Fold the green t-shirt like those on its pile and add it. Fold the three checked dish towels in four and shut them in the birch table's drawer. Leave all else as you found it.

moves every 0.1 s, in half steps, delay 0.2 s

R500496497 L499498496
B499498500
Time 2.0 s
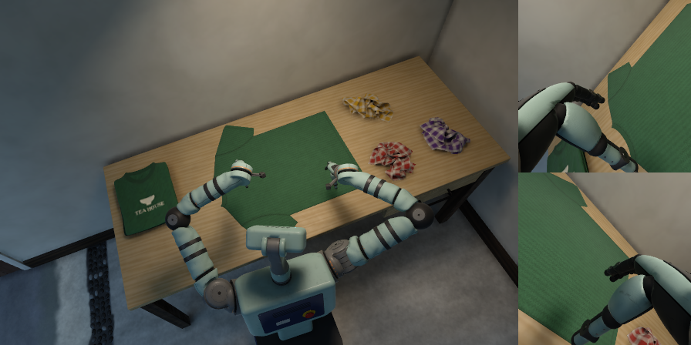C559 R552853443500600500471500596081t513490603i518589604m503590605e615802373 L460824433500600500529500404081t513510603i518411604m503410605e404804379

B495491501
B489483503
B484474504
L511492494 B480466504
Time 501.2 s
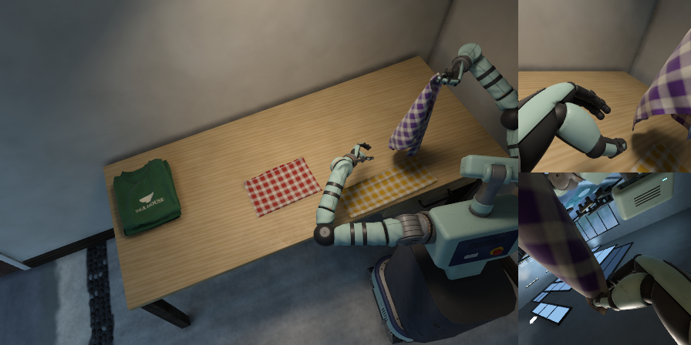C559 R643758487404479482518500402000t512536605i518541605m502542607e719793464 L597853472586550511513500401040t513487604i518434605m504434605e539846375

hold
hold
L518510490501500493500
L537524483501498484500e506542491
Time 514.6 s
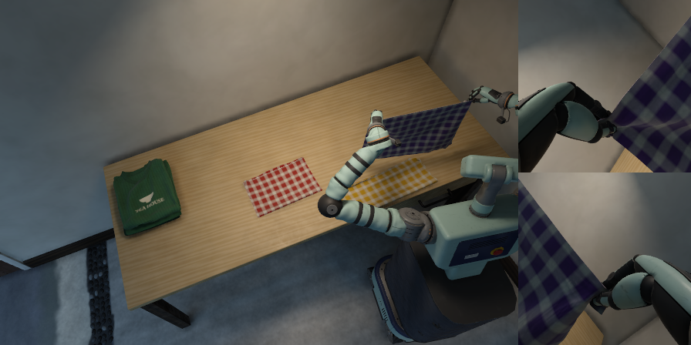C559 R690800495469587539447450569000t512537605i518542605m502542607e783799442 L593800475505587550492550414000t512464604i518459605m503464604e543814391

hold
hold
hold
hold
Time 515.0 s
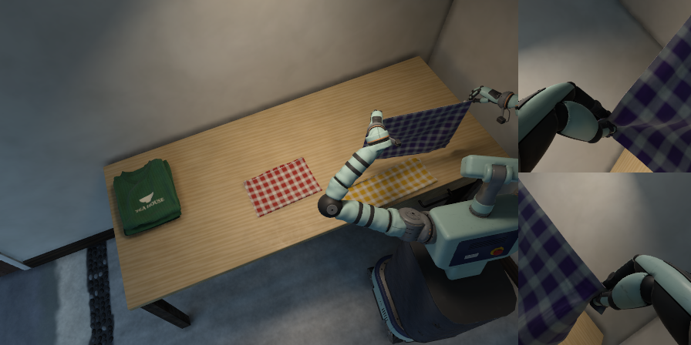C559 R690800495469587539447450569000t512537605i518542605m502542607e783799442 L593800475505587550492550414000t512464604i518459605m503464604e543814391

hold
hold
hold
hold
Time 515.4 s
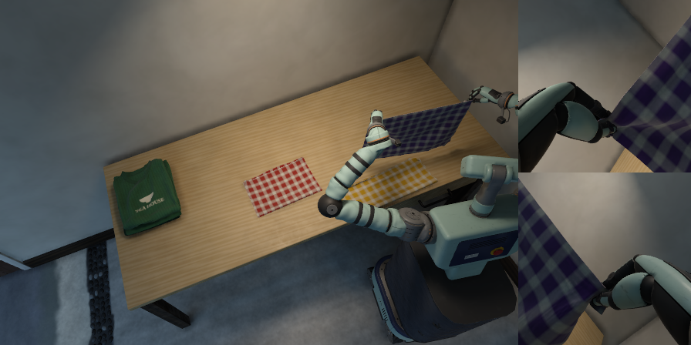C559 R690800495469587540447450569000t512537605i518542605m502542607e783799442 L593800475505587550492550414000t512464604i518459605m503464604e543814391

hold
hold
hold
hold
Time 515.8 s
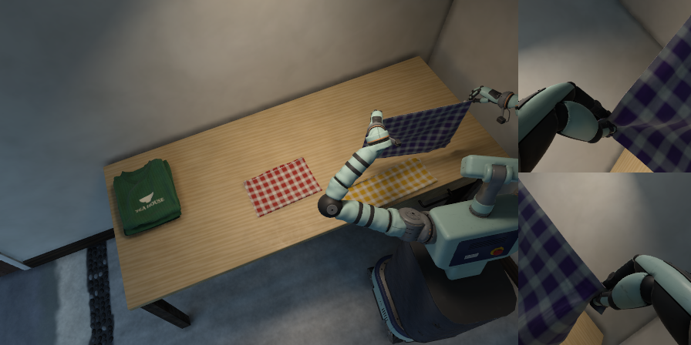C559 R690800495469587540447450569000t512537605i518542605m502542607e783799442 L593800475505587550492550414000t512464604i518459605m503464604e543814391

hold
hold
hold
hold
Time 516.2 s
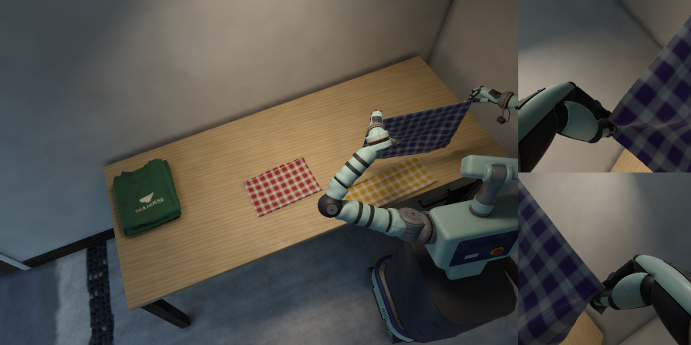C559 R690800495469587540447450569000t512537605i518542605m502542607e783799442 L593800475505587550492550414000t512464604i518459605m503464604e543814391

hold
hold
hold
hold
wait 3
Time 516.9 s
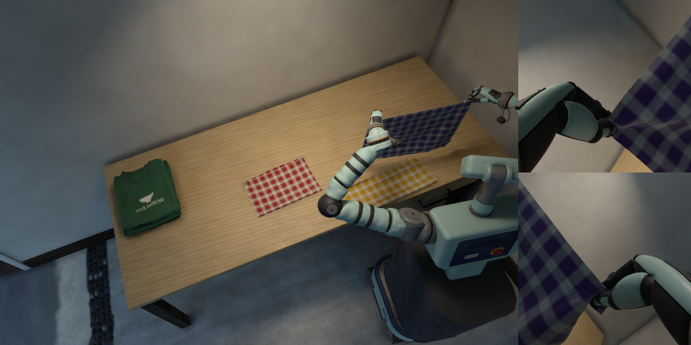C559 R690800495469587540447450569000t512537605i518542605m502542607e783799442 L593800475505587550492550414000t512464604i518459605m503464604e543814391

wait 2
B502505505
B507516517
R493498499 B512531532
B516542543
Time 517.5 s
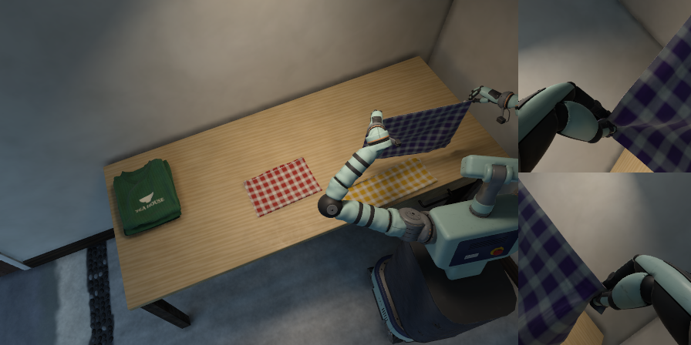C559 R689800495468586539447450568000t512537605i518542605m502542607e778799445 L592800475504587550493550414000t512464604i518459605m503464604e539814389

B518548549
B517547548
B514539540
R518494493501502501500 B510525526
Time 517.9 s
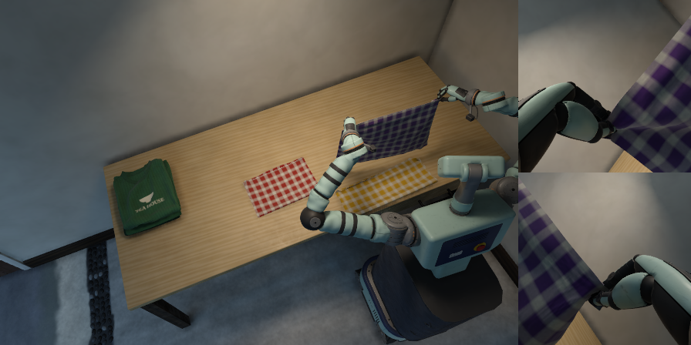C559 R648800499465587534438451560000t512537605i518542605m502542607e745799462 L555801466498587550505550413000t512464604i518459605m504465604e516815372

hold
hold
hold
hold
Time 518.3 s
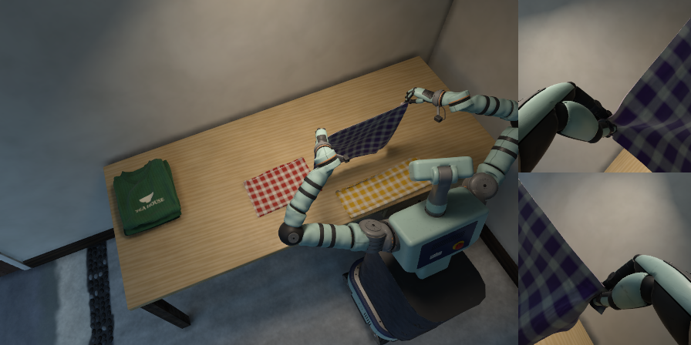C559 R630800498463587533434450557000t512537605i518542605m502542607e734800465 L539800459495587550510550414000t513464604i518459605m504465604e509814367

hold
hold
hold
hold
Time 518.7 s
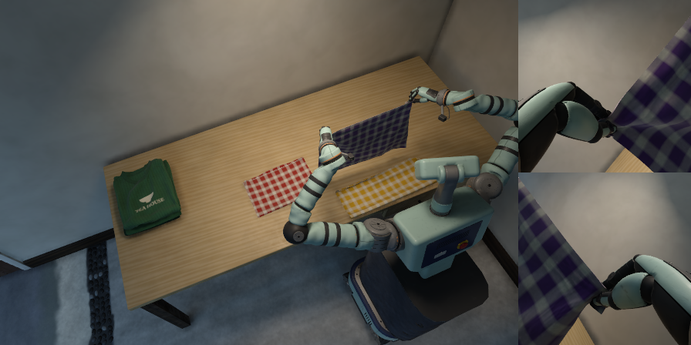C559 R632800499462587533435450557000t512537605i518542605m502542607e734799466 L541800459495587550510550414000t513464604i518459605m504465604e509815367

hold
hold
hold
hold
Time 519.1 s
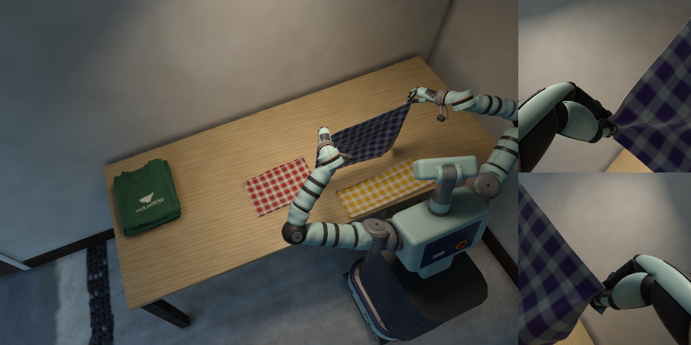C559 R632800499462587533435450557000t512537605i518542605m502542607e734799466 L541800459495587550510550414000t513464604i518459605m504465604e509814367

hold
hold
hold
hold
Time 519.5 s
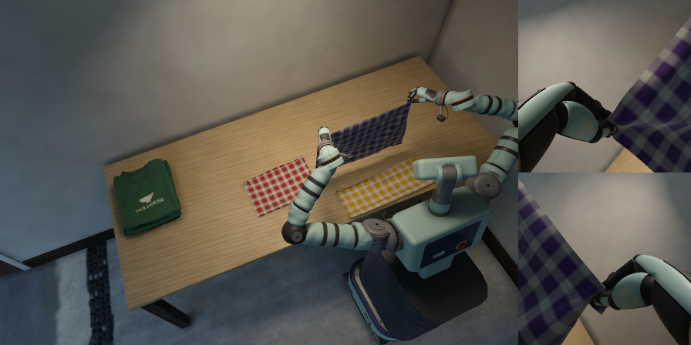C559 R632800499462587533435450557000t512537605i518542605m502542607e734799466 L541800459495587550510550414000t513464604i518459605m504465604e509814367

hold
hold
hold
hold
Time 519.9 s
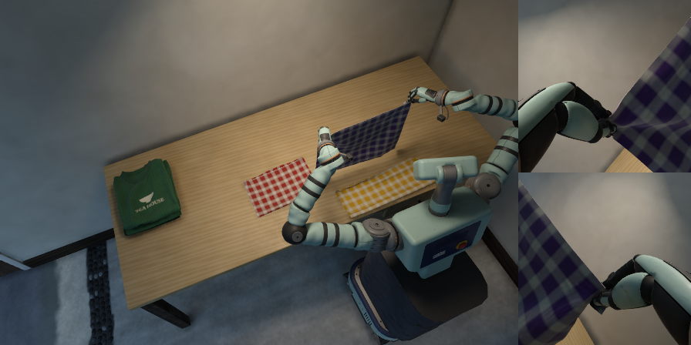C559 R632800499462587533435450557000t512537605i518542605m502542607e734799466 L541800459495587550510550414000t513464604i518459605m504465604e509814367

hold
hold
hold
hold
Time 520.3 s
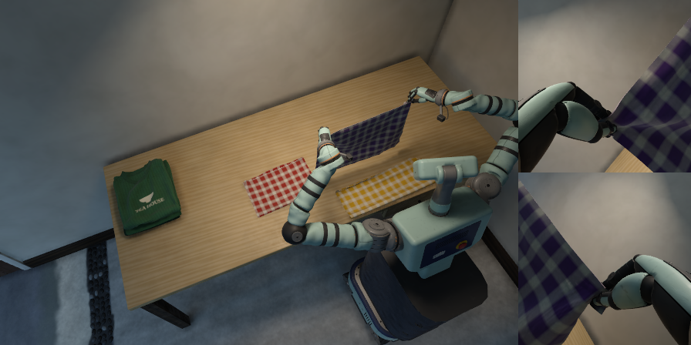C559 R632800499462587533435450557000t512537605i518542605m502542607e734799466 L541800459495587550510550414000t513464604i518459605m504465604e509814367

hold
hold
hold
hold
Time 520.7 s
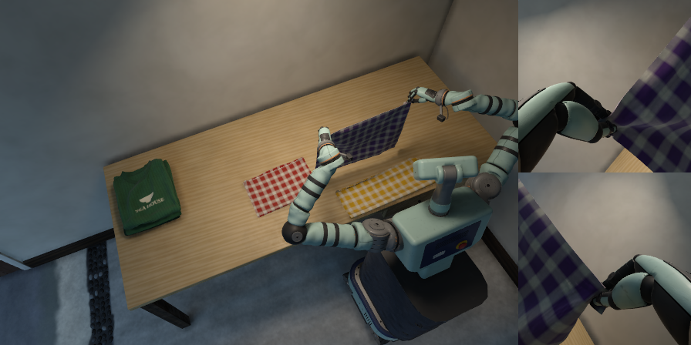C559 R632800499462587533435450557000t512537605i518542605m502542607e734799466 L541800459495587550510550414000t513464604i518459605m504465604e509814367

hold
hold
hold
hold
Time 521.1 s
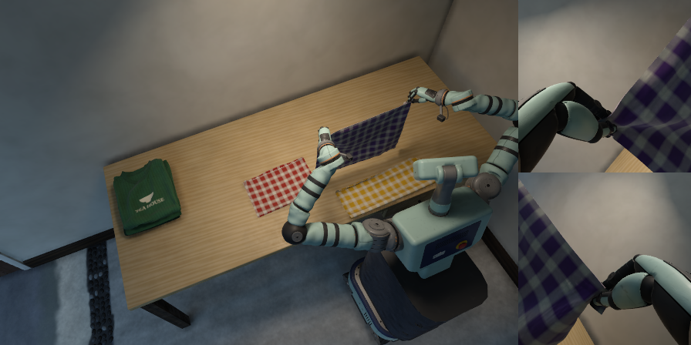C559 R632800499462587533435450557000t512537605i518542605m502542607e734799466 L541800459495587550510550414000t513464604i518459605m504465604e509814367

hold
hold
hold
hold
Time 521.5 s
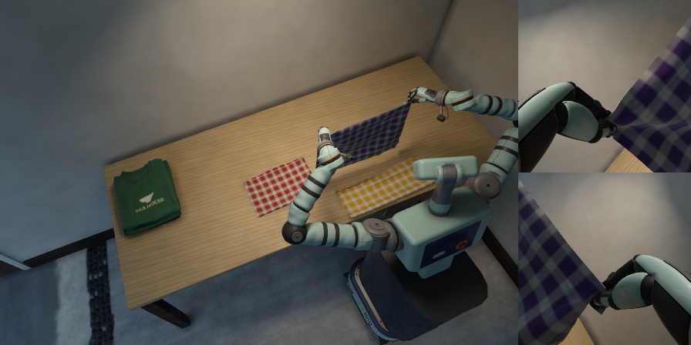C559 R632800499462587533435450557000t512537605i518542605m502542607e734799466 L541800459495587550510550414000t513464604i518459605m504465604e509814367

hold
hold
R507498527500510500500 L506498528500498500500
R515500554501518501500 L512500559503494500500
R515504565501520501500 L516502572503494500500
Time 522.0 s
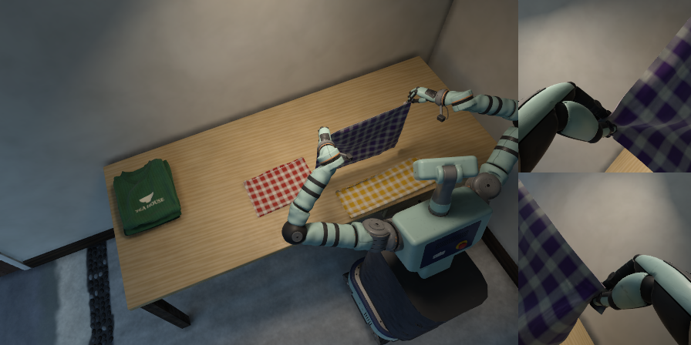C559 R632800499463587533435450557000t512537605i518542605m502542607e733799466 L541800460495587550510550414000t513464604i518459605m504465604e509815370

R513504564501522501500 L516502569501494501500
R510502558503522503500 L512500562503494503500
R507502552504522501500 L506500557504492501500
R503504548504522501500 L502502552504492501500
